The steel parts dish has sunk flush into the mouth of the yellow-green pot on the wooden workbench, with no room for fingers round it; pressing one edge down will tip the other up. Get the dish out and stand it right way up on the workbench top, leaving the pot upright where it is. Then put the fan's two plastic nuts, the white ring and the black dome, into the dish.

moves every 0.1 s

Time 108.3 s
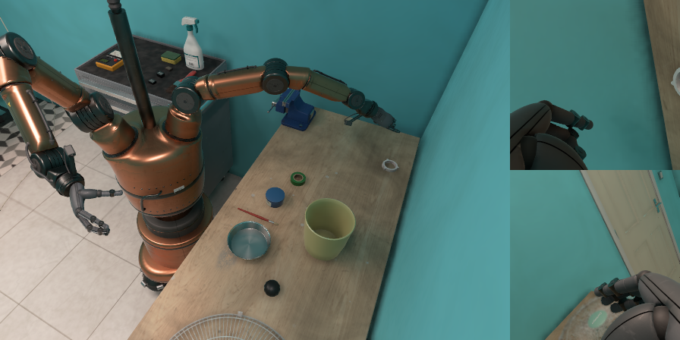C547 R413663375597524494493506400081t513490603i518589604m503590605r489590602e340608457 L631711512556566550433500575061t512510603i513411604m505463562r491466556e517655510

R500519500e500520501 L500518500e500520500
R500519500e500520500 L500519500e500520500
R499519500e500520500 L500519501e500520500
R499520500e500520500 L499520501e500520500
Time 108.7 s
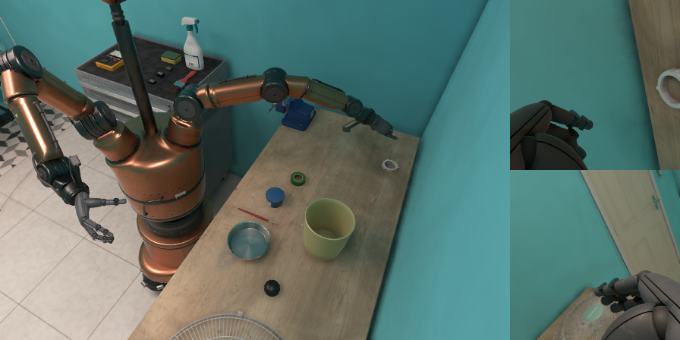C547 R413671375597524494493506400081t513490603i518589604m503590605r489590602e340616457 L631720512556566550433500575061t512510603i513411604m505463562r491466556e517664510

R500521501e500521500 L499521500e500520500
R500521501e500521500 L500520500e500521500
R500520500e500521500 L500520500e500521500
R500520500e500521500 L500520500e500521500
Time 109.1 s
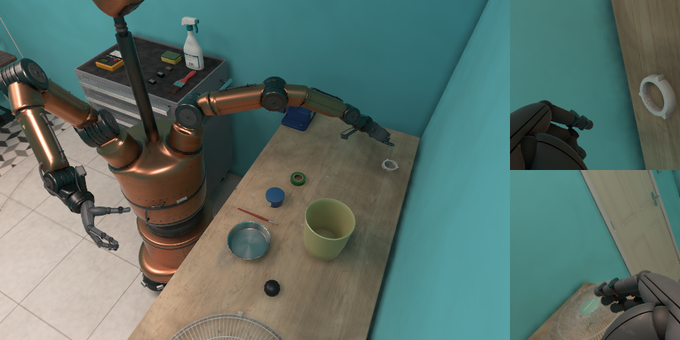C547 R414680375597524494493506400081t513490603i518589604m503590605r489590602e340625457 L631729512556566550433500575061t512510603i513411604m505463562r491466556e517673510

R499520500e500521500 L500520500e500521500
R499521500e500521500 L500521500e500521500
R500519500e500521500 L500520500e500520500
R500519500e500521500 L500519500e500520500
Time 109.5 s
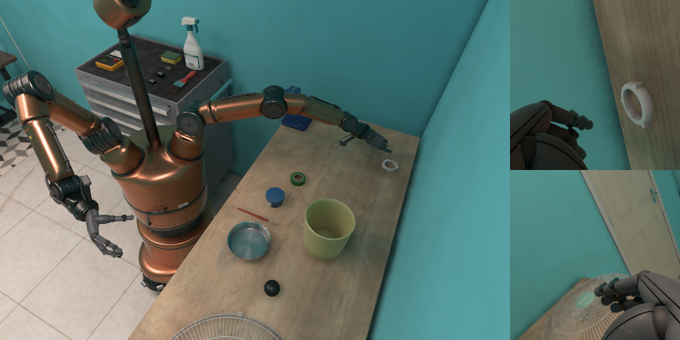C547 R413689375597524494493506400081t513490603i518589604m503590605r489590602e340634457 L631738512556566550433500575061t512510603i513411604m505463562r491466556e517682510

R500517500e499520502 L500516500e499518500
R500513500e499518503 L499512500e499516499
R500508501e499511503 L499508501e499510499
hold
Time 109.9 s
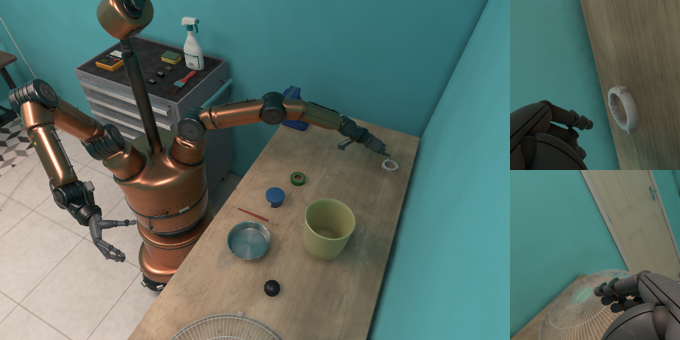C547 R414694375597524494493506400081t513490603i518589604m503590605r489590602e340642458 L631742512556566550433500575061t512510603i513411604m505463562r491466556e517689510

hold
hold
hold
hold
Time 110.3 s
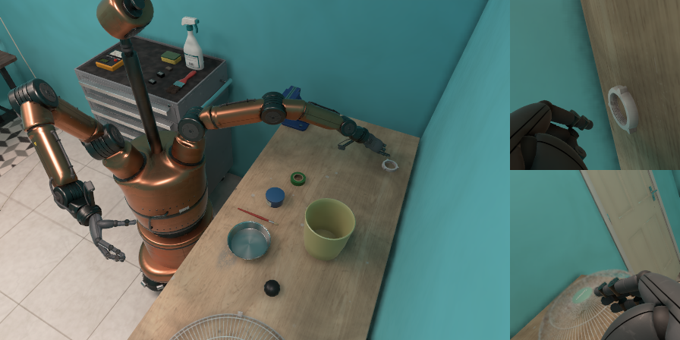C547 R414694375597524494493506400081t513490603i518589604m503590605r489590602e340642458 L631743512556566550433500575061t512510603i513411604m505463562r491466556e517689510

L504507498500501500500t501499500i500501500
L509514497500501501500t501498501i500502501
L511519497
L510519497t500498501
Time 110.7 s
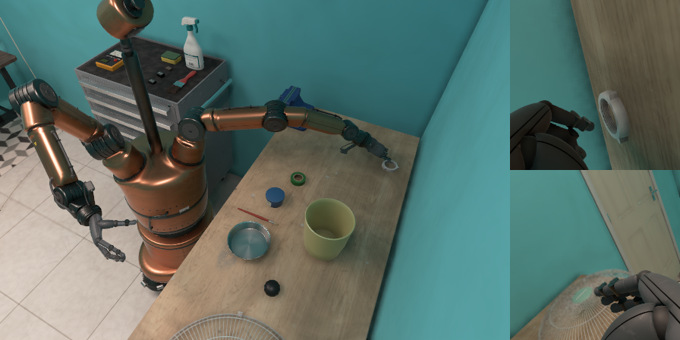C547 R414694375597524494493506400081t513490603i518589604m503590605r489590602e340642458 L635749510556566549434500575058t513509604i513414605m505463562r491466556e519698509

L507517499499501500500
L503514500i500501500
L501512500500500500500
L501510500
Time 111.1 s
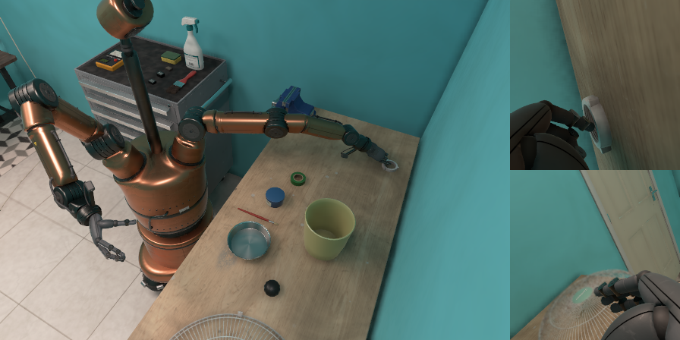C547 R414694375597524494493506400081t513490603i518589604m503590605r489590602e340642458 L636755510556567549435500576056t513507604i513415605m505463562r491466556e520707510

L500507500
L500502501
hold
hold
Lt500494500i500506501
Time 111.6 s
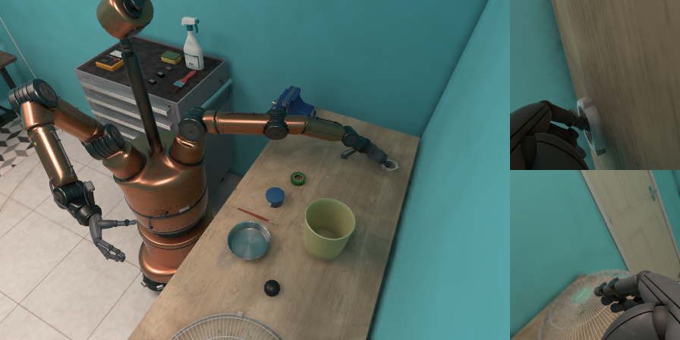C547 R414694375597524494493506400081t513490603i518589604m503590605r489590602e340642458 L636756510556567549435500576056t513507604i513415605m505463562r491466556e520709510

Lt500488500i500514500
Lt500488500
Lt500489500i500511500
Lt500490500
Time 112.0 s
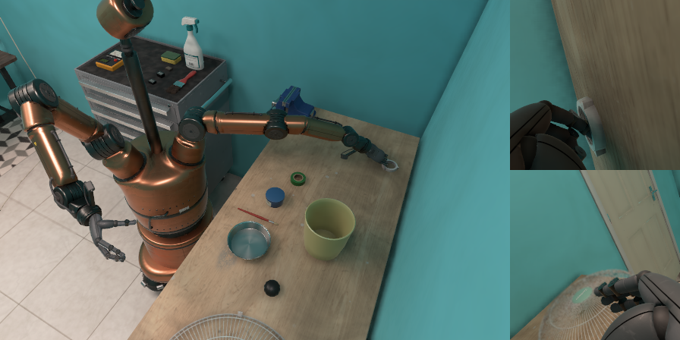C547 R414694375597524494493506400081t513490603i518589604m503590605r489590602e340642458 L636756510556567549435500576036t513494605i513429605m505463562r491466556e520709510

Lt500495500i500506500
Lt500497500
Lt499500500i500501500
Lt500495500i500505500m500500499r500500499
